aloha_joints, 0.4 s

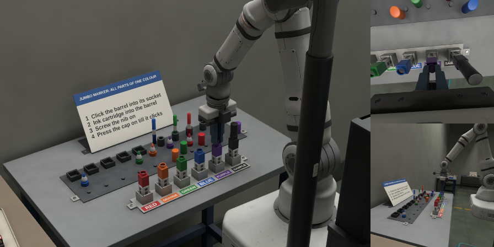R joints -5 13 132 0 35 1, 428 31 113, 0 0 -100, 7 -100 0, 12. Torso joints 490. Base. Camera -820 907 1036, 74 -45 -49, -52 -85 -1
[-0.087, 0.223, 2.307, -0.007, 0.610, 0.018, 0.10, 0.490, 0.000, 0.000, 0.000]

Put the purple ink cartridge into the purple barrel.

[-0.087, 0.224, 2.307, -0.007, 0.609, 0.018, 0.21, 0.490, 0.000, 0.000, 0.000]
